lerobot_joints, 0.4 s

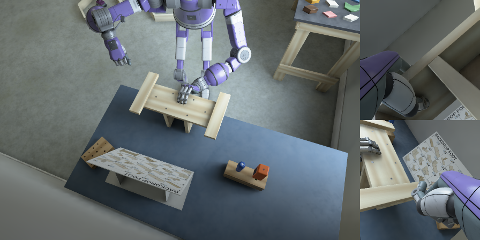R joints 102 63 -33 109 84 -94 13, 502 -277 310, 0 0 -100, 90 43 0, 0, tips 41 82 86, 20 43 64, 6 39 63, -10 38 59. L joints 64 24 -61 89 -109 -48 127, 617 -2 168, 96 -27 0, 5 16 -99, 12, tips 17 -37 124, 22 -65 125, 4 -63 125, -12 -60 121. Torso joints 345. Base. Camera 1165 132 1194, -40 -11 -91, -11 99 -8
{"right_j1.pos": 102.1, "right_j2.pos": 63.3, "right_j3.pos": -32.7, "right_j4.pos": 109.5, "right_j5.pos": 83.9, "right_j6.pos": -94.0, "right_j7.pos": 13.4, "right_grip.pos": 0, "right_thumb_x.pos": 40.5, "right_thumb_y.pos": 82.0, "right_thumb_z.pos": 86.3, "right_index_x.pos": 20.2, "right_index_y.pos": 43.5, "right_index_z.pos": 63.6, "right_middle_x.pos": 5.7, "right_middle_y.pos": 39.0, "right_middle_z.pos": 62.9, "right_ring_x.pos": -10.4, "right_ring_y.pos": 38.0, "right_ring_z.pos": 58.7, "left_j1.pos": 64.0, "left_j2.pos": 24.2, "left_j3.pos": -60.6, "left_j4.pos": 89.3, "left_j5.pos": -109.0, "left_j6.pos": -48.0, "left_j7.pos": 126.8, "left_grip.pos": 12, "left_thumb_x.pos": 16.5, "left_thumb_y.pos": -37.1, "left_thumb_z.pos": 123.6, "left_index_x.pos": 21.5, "left_index_y.pos": -65.3, "left_index_z.pos": 124.9, "left_middle_x.pos": 3.9, "left_middle_y.pos": -62.8, "left_middle_z.pos": 125.1, "left_ring_x.pos": -12.4, "left_ring_y.pos": -60.2, "left_ring_z.pos": 121.3, "t1.pos": 345.4, "forward.pos": 0.0, "left.pos": 0.0, "turn_left.pos": 0.0}

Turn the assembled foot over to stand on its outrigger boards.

{"right_j1.pos": 102.0, "right_j2.pos": 63.4, "right_j3.pos": -32.7, "right_j4.pos": 109.5, "right_j5.pos": 83.9, "right_j6.pos": -94.0, "right_j7.pos": 13.4, "right_grip.pos": 0, "right_thumb_x.pos": 39.1, "right_thumb_y.pos": 83.1, "right_thumb_z.pos": 85.4, "right_index_x.pos": 20.4, "right_index_y.pos": 42.1, "right_index_z.pos": 63.8, "right_middle_x.pos": 5.9, "right_middle_y.pos": 39.8, "right_middle_z.pos": 63.4, "right_ring_x.pos": -10.4, "right_ring_y.pos": 38.0, "right_ring_z.pos": 58.6, "left_j1.pos": 63.9, "left_j2.pos": 24.3, "left_j3.pos": -59.3, "left_j4.pos": 91.0, "left_j5.pos": -106.5, "left_j6.pos": -45.4, "left_j7.pos": 124.6, "left_grip.pos": 0, "left_thumb_x.pos": 22.7, "left_thumb_y.pos": -83.3, "left_thumb_z.pos": 91.4, "left_index_x.pos": 19.8, "left_index_y.pos": -36.2, "left_index_z.pos": 112.0, "left_middle_x.pos": 4.8, "left_middle_y.pos": -46.2, "left_middle_z.pos": 117.5, "left_ring_x.pos": -11.7, "left_ring_y.pos": -52.1, "left_ring_z.pos": 117.9, "t1.pos": 345.5, "forward.pos": 0.1, "left.pos": 0.0, "turn_left.pos": 0.0}
